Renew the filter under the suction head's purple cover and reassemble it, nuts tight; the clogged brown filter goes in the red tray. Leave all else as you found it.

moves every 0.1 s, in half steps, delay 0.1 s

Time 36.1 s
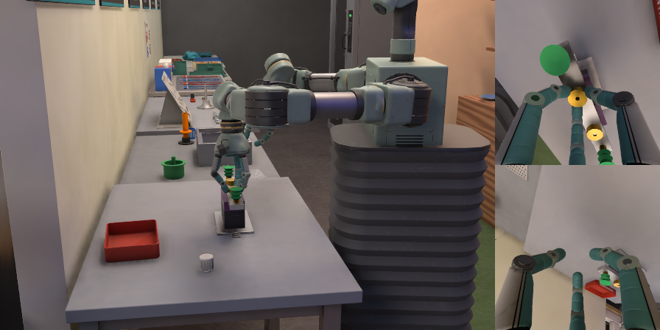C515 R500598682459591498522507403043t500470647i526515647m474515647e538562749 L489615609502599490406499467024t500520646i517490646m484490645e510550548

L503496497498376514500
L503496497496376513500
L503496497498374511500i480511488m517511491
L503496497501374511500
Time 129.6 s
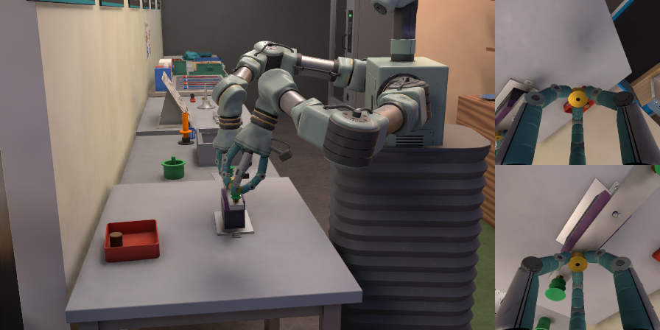C515 R486615629500600504401500489024t500481646i518510646m483510646e516536689 L491598558460591491490486401024t500520646i517491646m483490646e547558502

R506496500508630512500 Le499492501
R504496501505632513500
R504496501502632513500
R504496501501630514500
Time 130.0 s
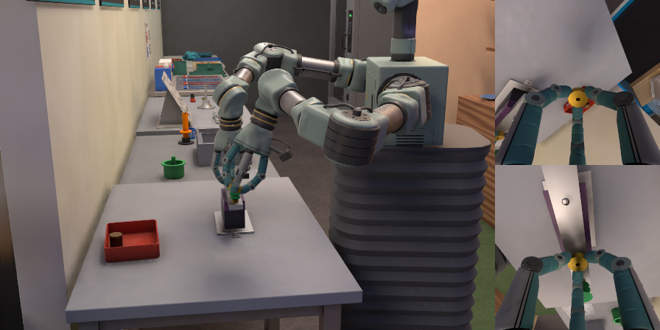C515 R486615629499600510423493563024t500481646i518511646m483510647e515537686 L491597557460591491490486401024t500520646i517491646m483490646e547557502

R504496501499630516500
R504496501498630514500
R504496501498630514500i479487488m520485487
R503496503499630513500e497526500
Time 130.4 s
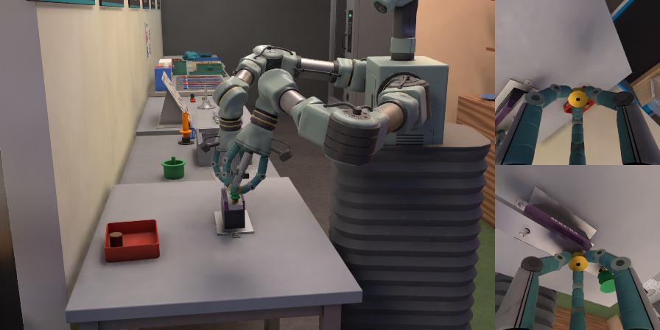C515 R486615629499599510492490599024t500481646i519510647m484511647e515539686 L491598558460591491490486401024t500520646i517491646m483490646e548557502

R503496503499630513500
R503496503499632513500
R503496503501630514500
R503496503501630514500t500516492i477488487m518484488 Lt501486494m512511493
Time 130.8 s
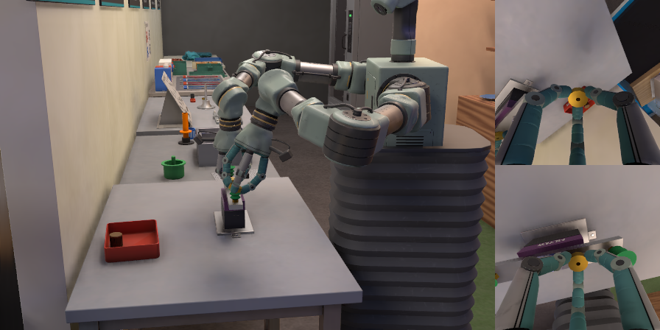C515 R486615629499600510573494568024t500481646i519510647m484511646e514544687 L491598557460591491490486401024t500520646i517491646m483490646e547557502

R503496503501630514500
R503496503499630516500
R504496501499630516500
R504496501499630516500
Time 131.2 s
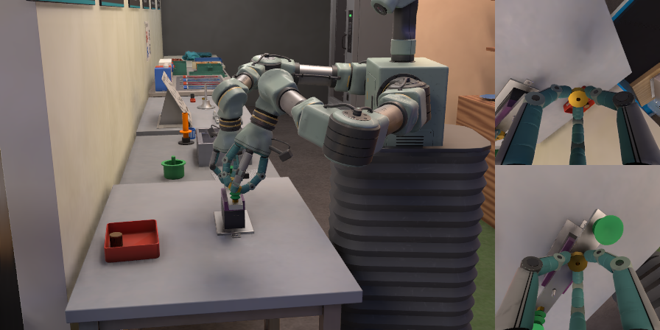C515 R486615629499599510600501496023t500480646i518509647m484510646e514547688 L491598557460591491490486401024t500521646i517491646m482491646e547557502

R503496503499632513500
R503496503499632513500i479490488m518486489e499534499
R503496503499630513500
R503496503501630514500
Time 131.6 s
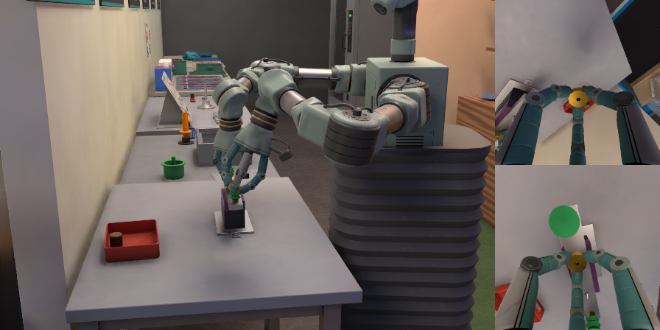C515 R486615629499599510566508425023t500479646i518509647m483509646e514552689 L491598557460591491490486401024t500521646i517491646m482491646e547557502

R504496504501630514500
R504496504499630516500
R504496504498626514500t500514494i485492492m514490492
R503496503499608513500t500505498i495497498m506497497
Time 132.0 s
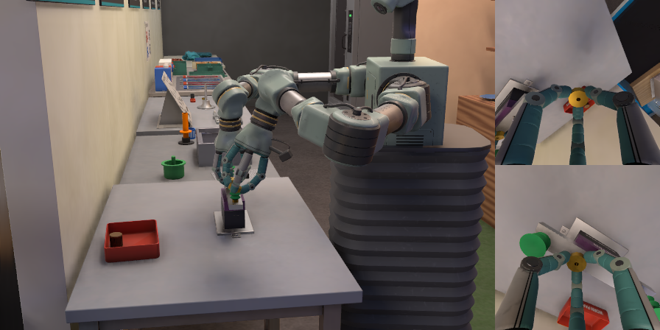C515 R486615629499599510492510401024t500480646i516510646m482508646e514557689 L491598557460591491490486401024t500521646i517491646m482491646e547557502

R503496503500580508500t500499500i501500501m500501500
R504496501500528503500t500498500i502500501m499501500
R504496501500476497500t500496500i503501500m498500499 Li487511493m512509493
R504494501502426491500t500496499i504502499m497500499
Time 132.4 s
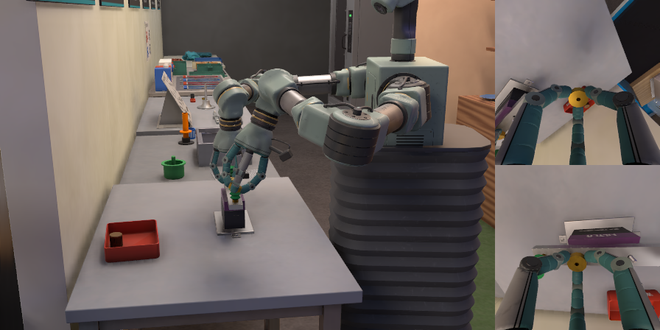C515 R486615629499599510454508412028t500478647i519511647m480511647e514558689 L491598558460591491490486401024t500521646i517491646m482491646e547557502

R503494500502392489500t500495500i505503500m495503500
R503492500501374487500m496503500
R503494500501370487500m498503500
R503494503501368487500
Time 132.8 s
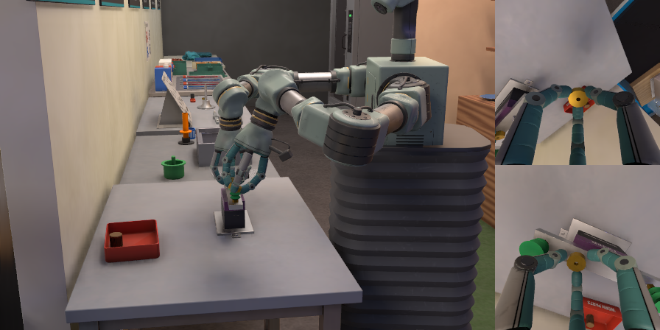C515 R486614629499599511506511401038t500473646i523513647m476513647e514554688 L491598558460591491490486401024t500521646i517491646m482491646e547557502

R503496503501368487500e500480492
R503496503502368486500
R501498501502370486500
R501496501502368486500
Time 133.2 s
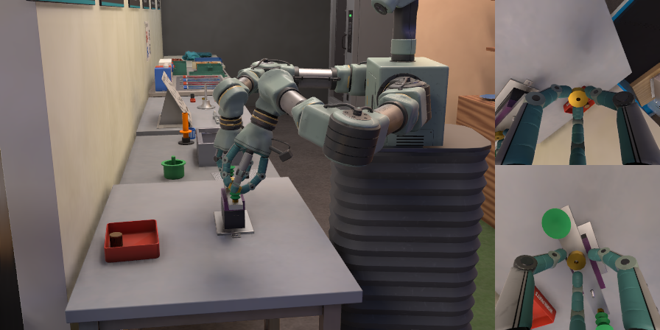C515 R487614629499599511577508436039t500472647i524513647m476514646e514549688 L491598558460591491490486401024t500521646i517491646m482491646e547557502

R504496501501368487500
R503496503501368487500
R503498503501370487500
R503498503501370484500
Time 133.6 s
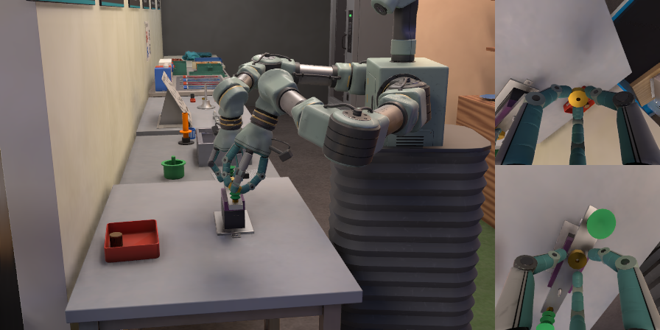C515 R486614629499599511598499521039t500472647i524513647m476514646e514544687 L491598557460591491490486401024t500521646i517491646m482491646e547557502

R503498503501368484500
R503496503502368486500
R503498503501368487500 Lt501485493i487512492m511509494
R503498503501368487500e501492493
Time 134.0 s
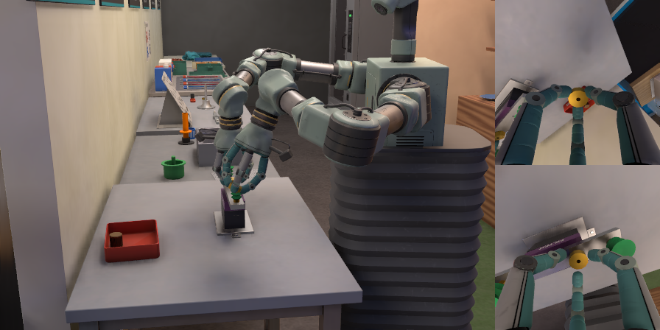C515 R487614629499599511560492579039t500472647i523514647m476514646e515541686 L491598557460591491490486401024t500521646i517491646m482491646e547557502

R501496501501368487500
R501496501502368486500
R504496501502368486500
R504498501501368484500
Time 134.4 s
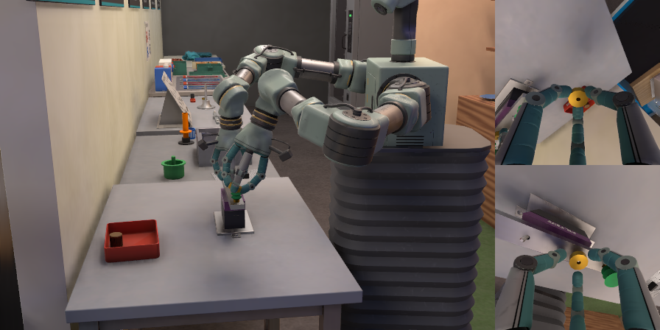C515 R486614629499599511484489598039t500472647i524514647m476514646e515538685 L491598558460591491490486401024t500521646i517491646m482491646e547557502

R503498503499368486500
R502500504499370486500
R502500504501368487500
R502500504502368486500
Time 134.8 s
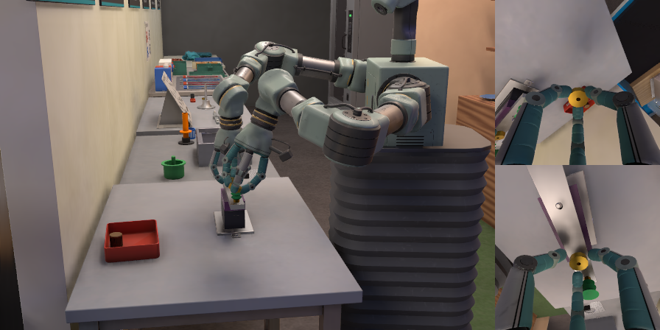C515 R487614629499599510412494547039t500472647i524514647m476513646e516535685 L491598557460591491490486401024t500521646i517491646m482491646e547557502

R502500504501368487500t500504500i496498500m502500501
R502502504502370486500t500505500i495497500m503499501
R502502504501376487500t500505500i495497500m504498500
R503500503501412490500t500505500i495497500m505497500
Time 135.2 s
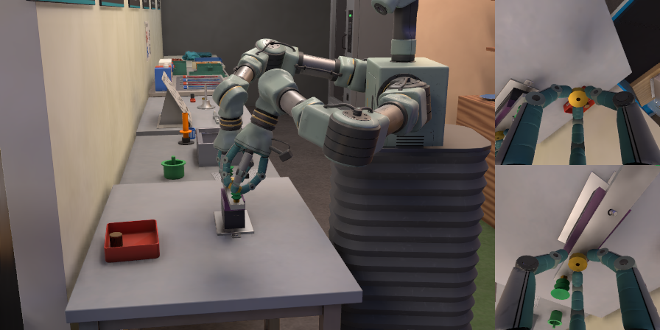C515 R486615629499599511405502469032t500476647i520512647m479512647e516534684 L491598558460591491490486401024t500521646i517491646m482491646e547557502

Rt500505500i495497500m505497500
R504496501500486500500t500505500i499500500
Rt500504498i494496497m506497497
Rt500510495i486491492m514492492
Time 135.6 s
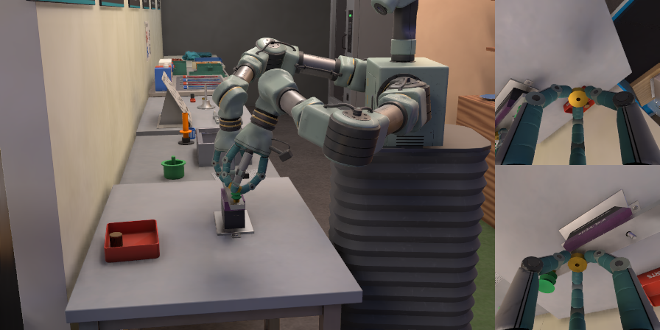C515 R487615629499599510418505443026t500480647i518511648m480511648e516533684 L491598558460591491490486401024t500521646i517491646m482491646e547557502

R501498501500508500500t500516492i479487487m522488487
R501498501499546504500t500516492i478487487m523488487
R503496503499588510500e496516502
R503496503499618513500i479490488
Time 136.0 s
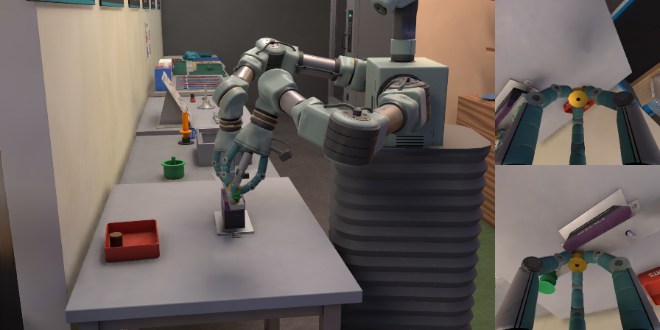C515 R486615629499599510413505450023t500481646i517508646m482510646e516534684 L491598558460591491490486401024t500521646i517491646m482491646e547557502

R503496503498628514500t500510495i484494492m515491492
R503496503498632514500m514490492
R503496503498632514500i483494492 Lt501485493m510508495
R503496503498632514500m514489492
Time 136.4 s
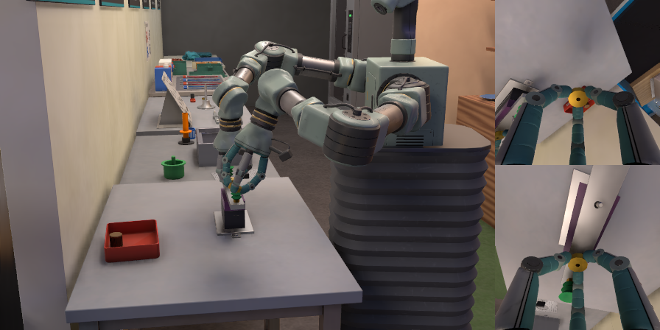C515 R486615629499599510402497522024t500481646i518508646m483511646e516536685 L491598558460591491490486401024t500521646i517491646m482491646e547557502

R503496503498632514500
R503496503501632514500
R504496504501634514500t500511496i481494491m515488491
R504496504501634514500t500512495i478493489m517487490
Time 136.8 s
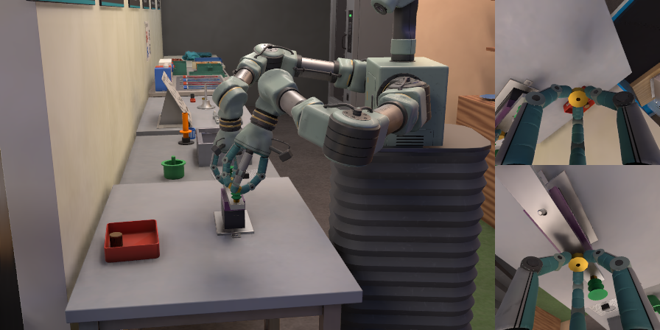C515 R486615629499599510458490590024t500481645i518509647m483511646e515538685 L491598557460591491490486401024t500521646i517491646m482490646e547557502

R504496504499632516500t500514494i476492487m519486488e497520503
R506496503499632516500t500515493i475491486m520485487
R506496503499632516500
R506496503499632513500
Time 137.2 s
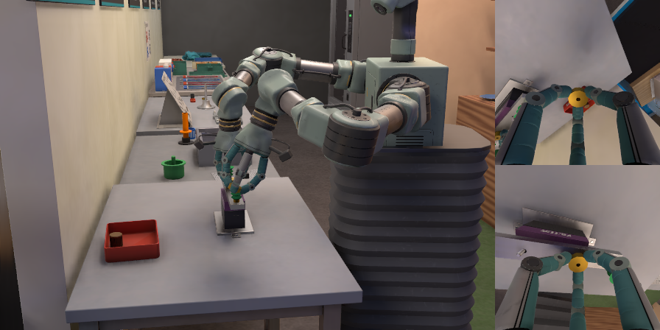C515 R486615629499599510537491592023t500481645i518509647m483511646e515541687 L491598557460591491490486401024t500521646i517491646m482490646e547557502

R506496503499632513500
R507496501499632513500
R507496501501632514500
R507496501501632514500e497530497
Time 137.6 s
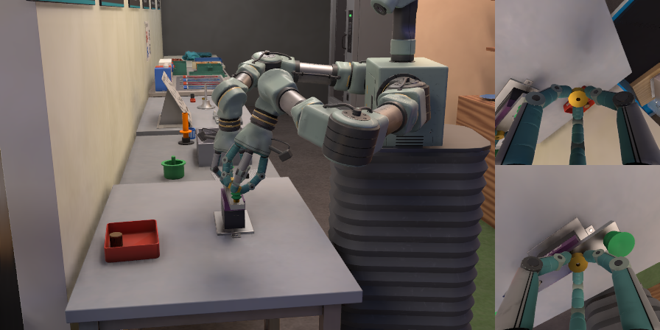C515 R486615629499600510589496546023t500481646i518509647m483511646e514544688 L491598558460591491490486401024t500521646i517491646m482490646e547557502

R507496501501632514500i475493486m518486489
R506496500499632513500
R506496500499632513500
R506496500501632514500
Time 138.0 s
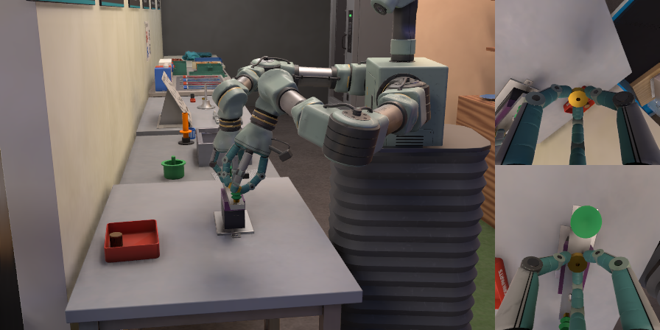C515 R486615629499600510591505458023t500480646i517509647m483510646e514550689 L491598558460591491490486401024t500521646i517491646m482490646e547557502

R506496500501632514500
R504496498501632514500
R503496500498632514500
R503496500498632514500
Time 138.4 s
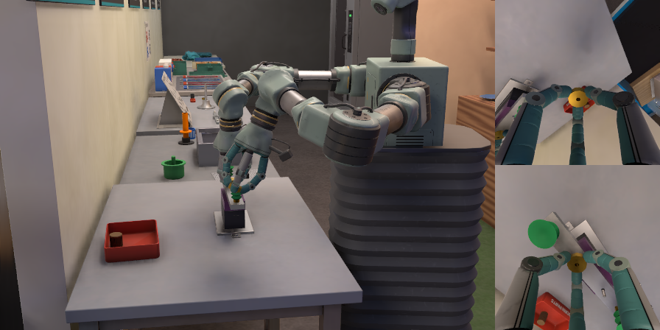C515 R486615629499599510541510409023t500480646i516509646m482509646e514553689 L491598558460591491490486401024t500521646i517491646m482490646e548557502

R503496500498628514500t500513494i483494491m516491492
R501496501501610511500t500504499i494498498m506497498
R501496501500582508500t500499500i501500500m500501500
R501496501500528503500t500498500i502501500m499501500
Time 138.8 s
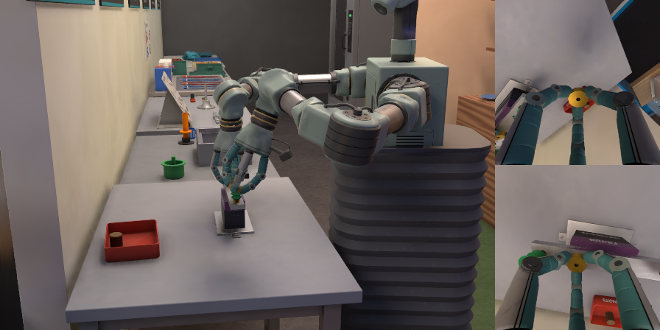C515 R486615629499599510466509407024t500479647i516509646m481509646e514557689 L491598558460591491490486401024t500521646i517491646m482490646e548557502

R504494501500476497500t500497500i502502500m498501500
R504494501501424493500t500496500i503503500m497501500
R504492501501392490500t500495500i506504500m495503500e500480497
R503494500501376487500m497503500
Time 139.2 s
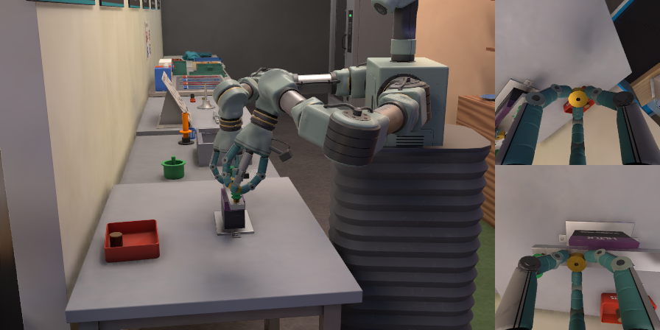C515 R486615629499599510476510403032t500475647i520511647m478511647e514556688 L491598558460591491490486401024t500521646i517491646m482490646e547557502

R503494500502370486500
R501494501502370486500
R503496503502368486500
R503496503501368487500
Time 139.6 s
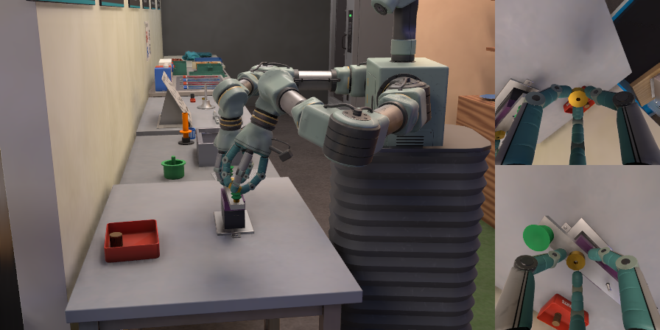C515 R486614629499599511553510415040t500472647i524513647m476514647e514550688 L491598557460591491490486401024t500521646i517491646m482490646e547557502

R503498503501368487500
R503498503501368487500
R501496501502368486500
R501496501502368486500
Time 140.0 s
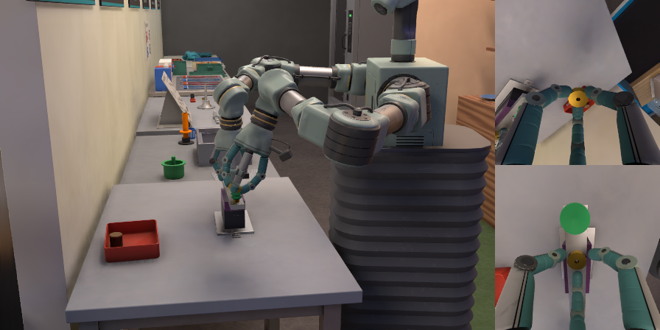C515 R487614629499599511595504470040t500472647i524513647m476514647e514547688 L491598558460591491490486401024t500521646i517491646m482490646e547557502

R501496501502370486500
R503498503501370484500e503490497
R503498503499368486500
R503498503499368486500
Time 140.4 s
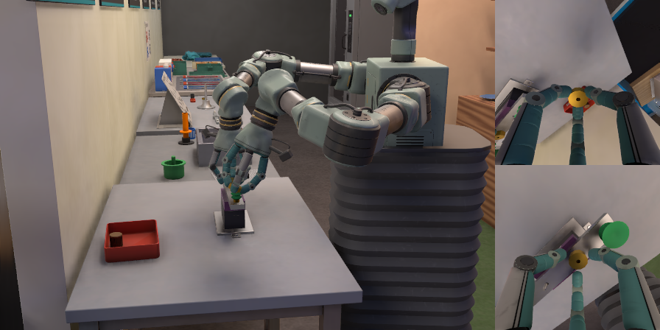C515 R487614629499599511582494557039t500472647i523514646m476514647e515542686 L491598557460591491490486401024t500521646i517491646m482490646e547557502

R502498504501368487500
R503498503501368487500
R504496501501368487500
R504496501501368487500
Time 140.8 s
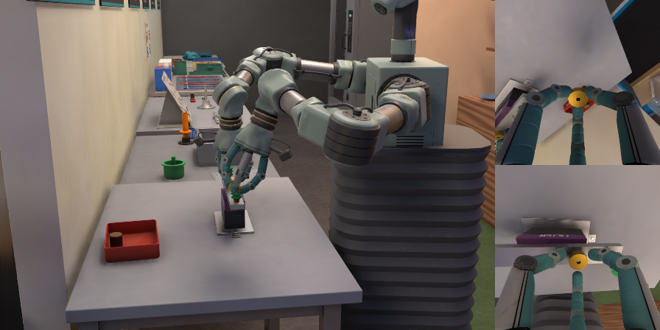C515 R486614629499599510515490598040t500472647i524513646m476514647e515539686 L491598558460591491490486401024t500521646i517491646m482490646e547557502

R504496501502368486500
R501498501502368486500
R500498503502370486500 Li487511493
R502500504501370487500
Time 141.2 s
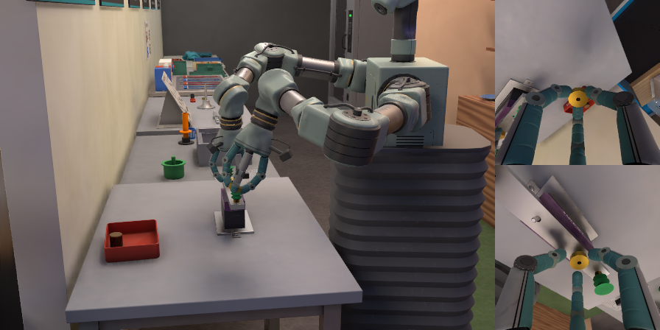C515 R487614629499599511439491579040t500472647i524513646m476514647e516536684 L491598557460591491490486401024t500521646i517491646m482490646e547557502

R502500504501368487500
R504500504501368487500 Lt501484492
R502500504502368486500t500505499i497499500m503500500
R502502504501368484500t500506499i496498500m504499500
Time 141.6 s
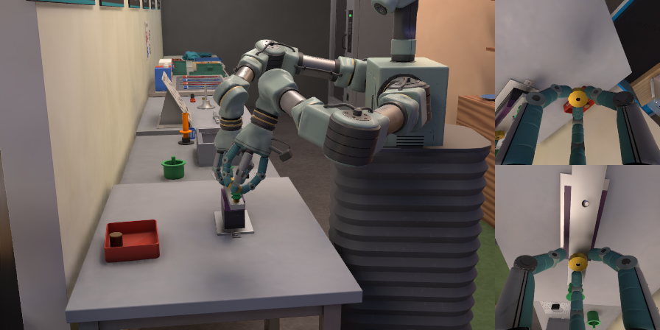C515 R486614629498599511402496520039t500472647i524513646m477512646e516535684 L491598557460591491490486401024t500520646i517491647m482490646e547557502

R502500504502376486500t500506500i496498500m504498500
R503500503501414490500t500504500i496498500m504498500
R504498501501456496500t500504500i496498500m504498500
Rt500505500i496498500m500501500
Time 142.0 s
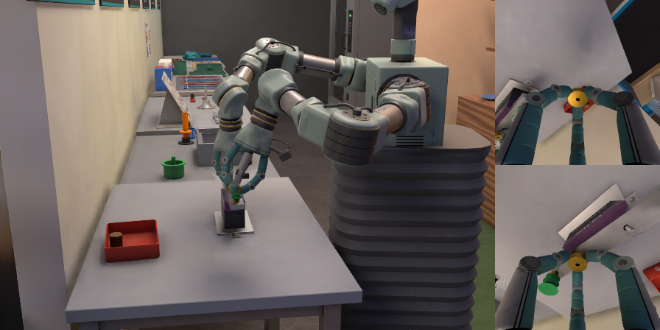C515 R486615629499599511415505447028t500479647i520511646m480511647e516534683 L491598558460591491490486401024t500520646i517491647m482490646e547557502

Rt500499500i496498500
Rt500506497i493496496m509496496
R501498501499508501500t500511495i487492493m517491493e497512503
R503498503499544504500t500513494i486491492m518490491
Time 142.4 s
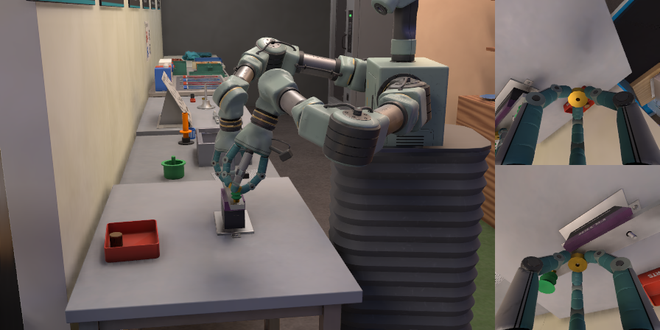C515 R486615629499599511417505445026t500480646i517510646m480510646e516534683 L491598558460591491490486401024t500520646i517491647m482490646e547557502

R503496503499586510500t500513494i486492492m518491491
R504496501499618513500t500515493i483491490m518490490
R503496500498630514500t500511495i485493493m515491493
R503496500498632514500
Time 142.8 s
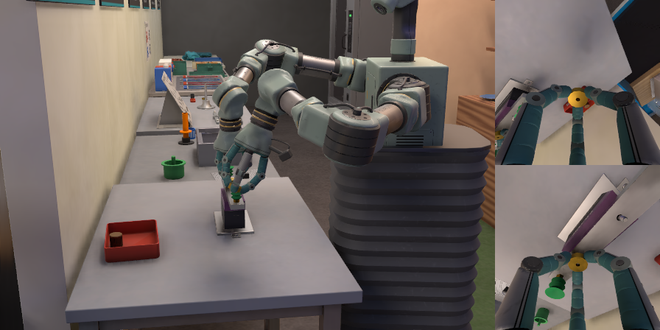C515 R486615629499599511400500493024t500481646i518510646m482510646e516535684 L491598558460591491490486401024t500520646i517491647m482490646e547557502

R503496503498632514500t500512495i484492492m516490491
R503496503499632516500t500510496i485492493m516490492
R503498503499632516500i485492492m515490492
R503498503499632516500e497518503 Lt501485493i486512492
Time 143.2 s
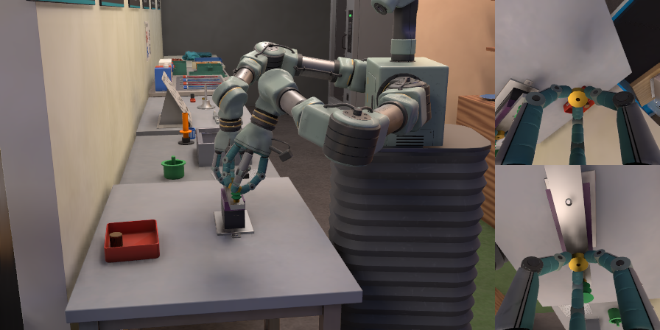C515 R486615629499599511426492567024t500481646i518510647m482511646e516537685 L491598557460591491490486401024t500520646i517491647m482490646e547557502

R503496503498632514500
R503496503498632514500
R503496503498632514500t500512495i481491490m516488491
R503498503499632516500t500510496i483493491m513490492
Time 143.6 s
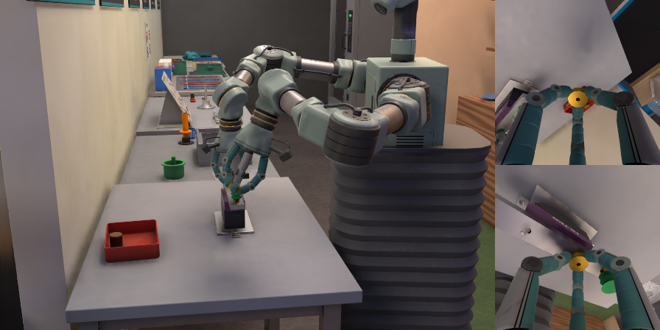C515 R486615629499599510488490599024t500481646i519510647m483511646e515539686 L491598557460591491490486401024t500520646i517491647m482490646e547557502

R504498504501632514500t500512495i481492489m515489491
R504498504501632514500t500510496i482493491m513490493e497522497
R504496504499632513500t500512495i480492489m514489492
R504498504499632513500t500514494i478491488m516488491
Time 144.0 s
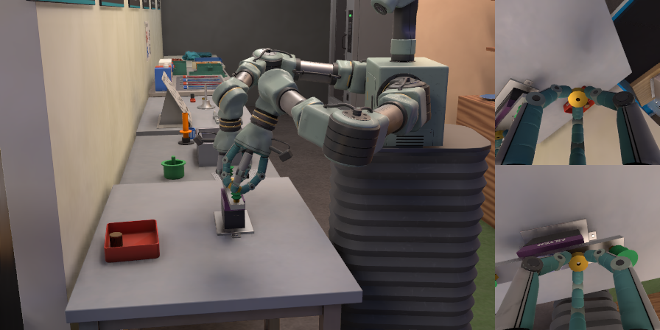C515 R486615629499599510564493577024t500481646i519510647m483510646e515542687 L491598557460591491490486401024t500520646i517491647m482490646e547557502

R506498503501632514500t500516492i476490486m518487489
R506498503501632514500
R506498503501632514500e497532497
R506498503498632514500m518489490
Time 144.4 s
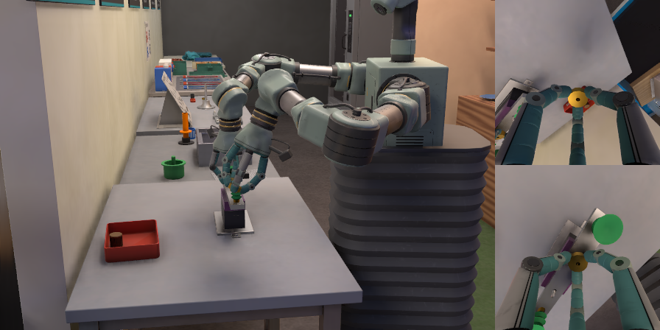C515 R486615629499599510600501497023t500480646i518509647m483509645e514547688 L491598558460591491490486401024t500520646i517491647m482490646e547557502

R506498503499632513500
R506496503499632513500
R504496501499632513500
R504498501501632514500
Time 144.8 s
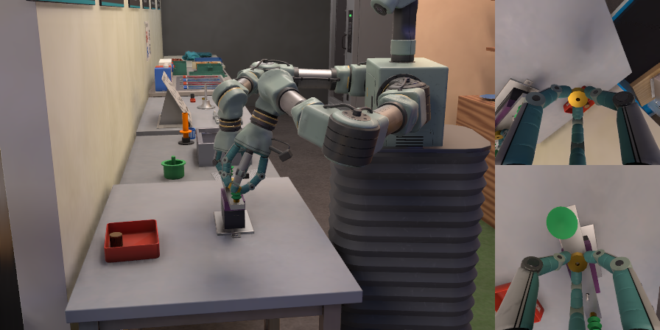C515 R486615629499600510566508426023t500480646i517510646m482508645e514552689 L491598558460591491490486401024t500520646i517491647m482490646e547557502

R504498501501632514500i479490488
R504496501501632514500t500512495i485493492m513494494
R504496501499628513500t500509496i489495495m511496496
R504498501498610511500t500503499i496498499m504498499
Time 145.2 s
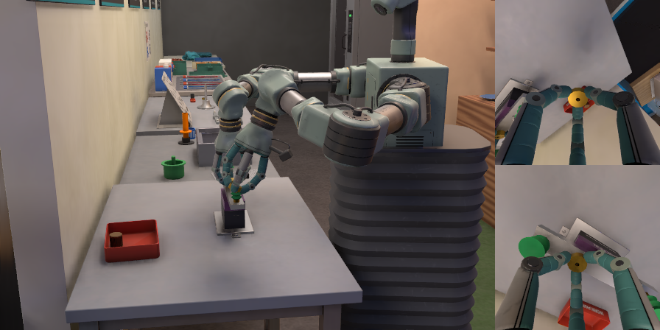C515 R486615629499599510491510401024t500480647i517510646m481508646e514556689 L491598558460591491490486401024t500520646i517491647m482490646e547557502

R504498501499582510500t500499500i501500500m501500500
R504496501500528503500t500498499i502501500m499500499
R504496501501476499500t500497499i503502500m498501499
R503494500501426493500t500497500i503502500m497501499
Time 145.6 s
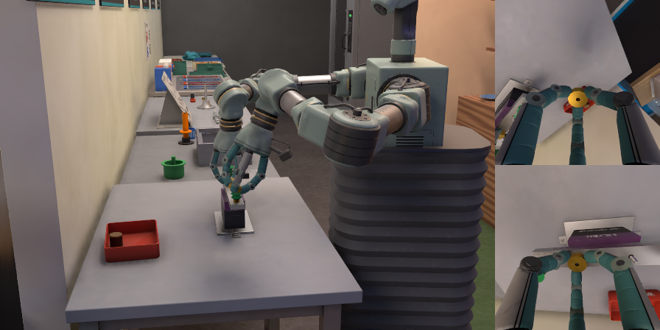C515 R486615629499599510453508412028t500477646i518510646m479510646e514558689 L491598558460591491490486401024t500520646i517491647m482490646e547557502

R503494500502392489500t500495500i505503500m496504500
R503492500502376486500
R501492501501370487500m499503500e500478494
R501494501501368487500m500501500
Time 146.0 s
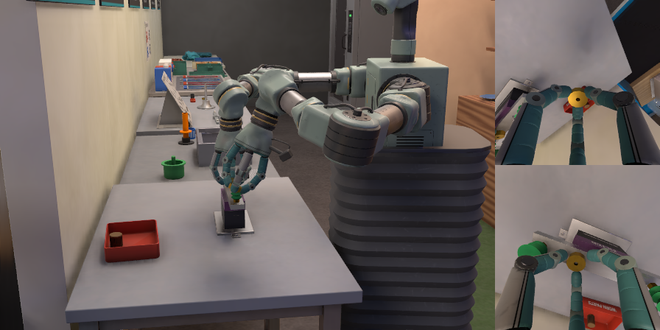C515 R487615629499599511514511402038t500473646i523513646m475513646e514553688 L491598557460591491490486401024t500520646i517491647m482490646e547557502

R503496503501368487500i501501501m501501501
R503498503502368486500
R504498501502368486500
R501498501502368486500
